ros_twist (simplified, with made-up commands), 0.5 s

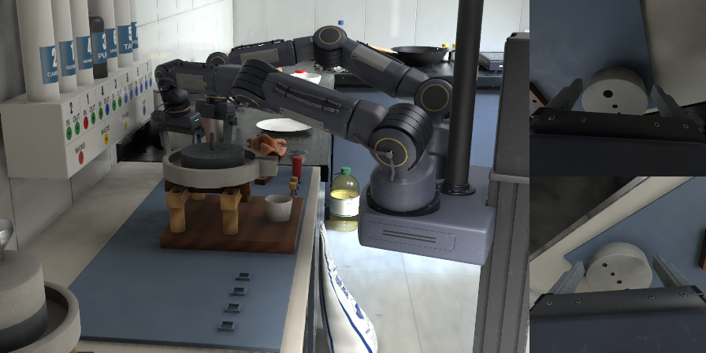R 658 -70 77, 2 17 -99, -99 13 0, 110. L 676 50 75, -2 -18 -98, 99 -12 0, 110. Base. Camera -246 1548 565, 40 -87 -30, -91 -42 0

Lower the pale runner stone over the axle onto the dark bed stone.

right_twist: {linear: {x: 0.006, y: 0.011, z: -0.054}, angular: {x: 0.00, y: 0.01, z: 0.00}}
right_gripper: {position: 0.096}
left_twist: {linear: {x: -0.003, y: -0.012, z: -0.053}, angular: {x: 0.01, y: 0.00, z: 0.00}}
left_gripper: {position: 0.096}
cmd_vel: {linear: {x: 0.000, y: 0.000}, angular: {z: 0.000}}
